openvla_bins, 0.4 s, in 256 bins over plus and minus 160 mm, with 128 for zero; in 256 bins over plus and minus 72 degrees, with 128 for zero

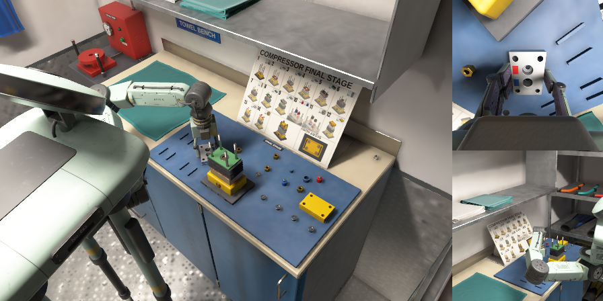R -66 3 1256, 8 71 70, -99 16 -5, 58. Base. Camera 912, -9 -71 -70

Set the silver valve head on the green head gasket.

126 107 103 128 126 125 103 128 128 128
